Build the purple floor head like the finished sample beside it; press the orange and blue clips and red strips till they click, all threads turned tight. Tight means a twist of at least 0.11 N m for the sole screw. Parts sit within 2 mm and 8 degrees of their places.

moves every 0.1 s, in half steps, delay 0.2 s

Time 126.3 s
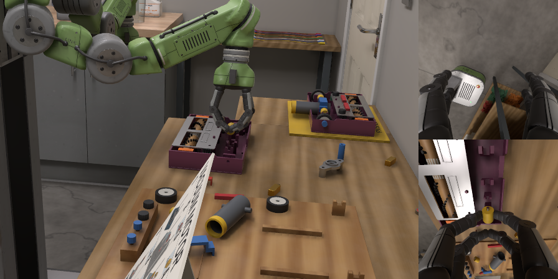C520 R518597564497598479599500486013t519486646i518515646m482505642r482494642e449558557 L434605727500600500596500529126t518574647i518426647m482426647r482574647e424559652

R498482498 L498480498
hold
hold
hold
hold
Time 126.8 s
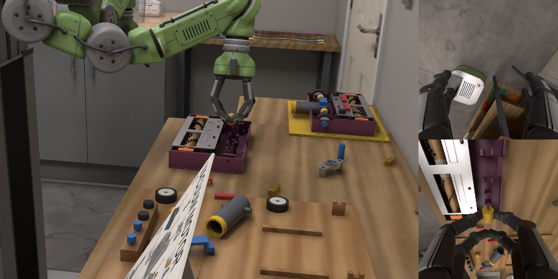C520 R518593564497598479599500486013t519486646i518515646m482505642r482494642e449554557 L434601727500600500596500529126t518574647i518426647m482426647r482574647e424554652

R496518498
R498536498e494520498
R498542498e492514498
R498538498e492510498
R498522498e494508498
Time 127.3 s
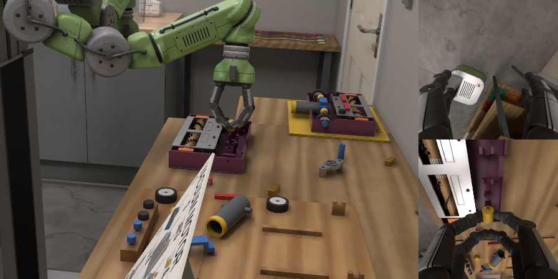C520 R518599564496598479599501486013t519486646i518515646m482505642r482494642e448556556 L434601727500600500596500529126t518574647i518426647m482426647r482574647e424554652

Re496504500
hold
hold
hold
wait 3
R496498496
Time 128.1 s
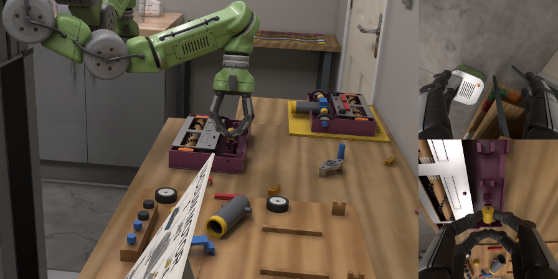C520 R518602563497598479599500486013t519486646i518515646m482505642r482494642e447557556 L434601727500600500596500529126t518574647i518426647m482426647r482574647e424555652

hold
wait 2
R500514500
R500526502500498498500
R498524502
R498512500
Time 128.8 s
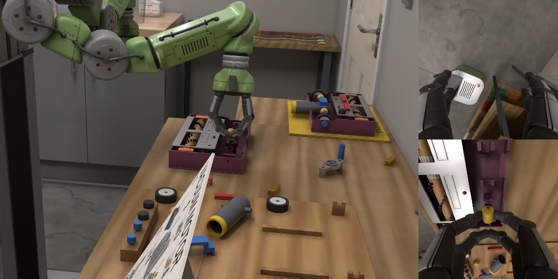C520 R518604563497598479599500486013t519486646i518515646m482505642r482494642e447559556 L434601727500600500596500529126t518574647i518426647m482426647r482574647e424555652

R498504498
hold
R496500496
R498500494
hold
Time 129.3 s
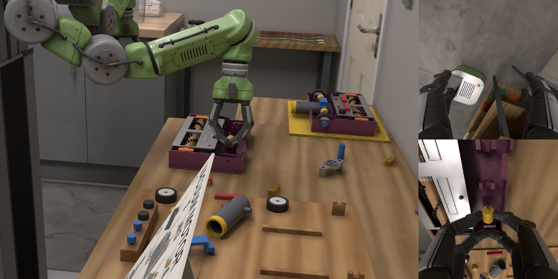C520 R518607564498598479599500487013t519486646i518515646m482505642r482494642e446560556 L434601727500600500596500529126t518574647i518426647m482426647r482574647e424554652

hold
R498500498498500500500
R496502500496500500500
R498504502488500503500
R498504502482500503500
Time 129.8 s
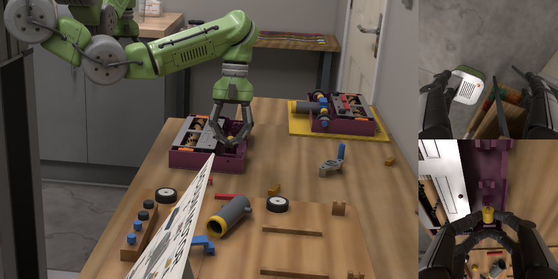C520 R518607563497598478599500487013t519486646i518515646m482505642r482494642e446560556 L434601727500600500596500529126t518574647i518426647m482426647r482574647e424555652

R498502504480500503500
R498502504482500503500
R498500502488500501500
hold
hold
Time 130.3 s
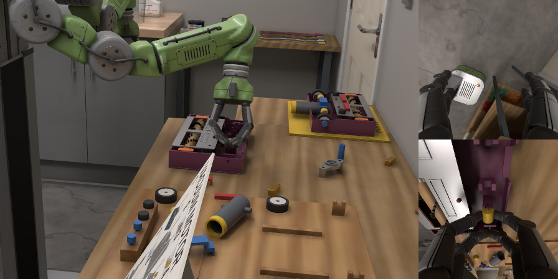C520 R518608564495593464599501487013t519486646i518515646m482505642r482494642e449558560 L434601727500600500596500529126t518574647i518426647m482426647r482574647e424555652

hold
Rt500511496i500483493m500489495r500511495
R500500498t500499500i500499500m500499500r500501500
Ri500501500m500501500r500499500
R498500498t500499500i500502500m500501500r500499500
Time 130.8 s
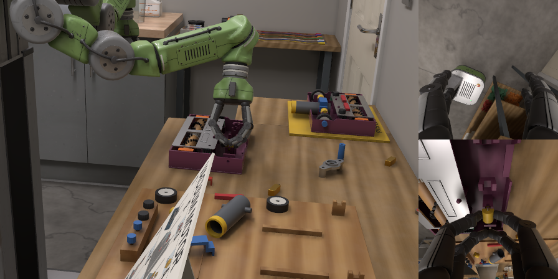C520 R518608564495593463599500487015t519484646i518515646m482505643r482494643e449558560 L434601727500600500596500529126t518574647i518426647m482426647r482574647e424554652

Rt500499499m500502499r500498499
Rt500498500i500502500m500502500r500498500
Rt500497500i500502500m500502500r500498500
Rt500498500m500504501r500496501
Rt500499500m500508502r500493502
